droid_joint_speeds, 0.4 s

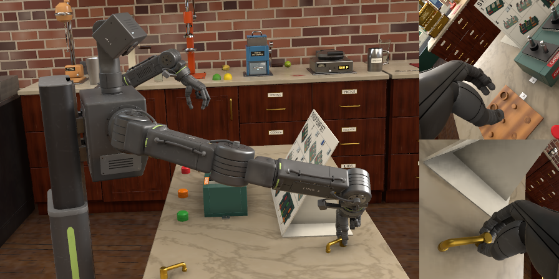R joints 77 53 -90 39 131 -76 -92, 565 -444 820, 0 0 -100, 36 93 0, 10, tips 11 27 105, 21 50 106, 5 50 105, -8 34 52, -17 33 47. L joints 151 95 -123 125 101 -78 3, 391 332 1052, 1 0 -100, -85 52 0, 33, tips 12 -17 105, 20 -62 105, 5 -62 105, -8 -34 55, -18 -33 50. Torso joints 648. Base. Camera -111 -1643 1448, 26 93 -25, 96 -28 -5

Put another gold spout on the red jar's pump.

[0.02, 0.07, -0.01, 0.13, -0.02, 0.03, 0.06, 0.99, 0.003, 0.001, -0.001, 0.000, 0.000, 0.000, 0.000, 0.000, 0.000, -0.001, 0.000, -0.006, -0.002, 0.003, -0.009, 0.00, 0.00, 0.00, 0.00, 0.00, 0.00, 0.00, 0.60, 0.000, 0.000, 0.000, 0.000, 0.000, 0.000, 0.000, 0.000, 0.000, 0.000, 0.000, 0.000, 0.000, 0.000, 0.000, 0.000, 0.000, 0.000, 0.000]
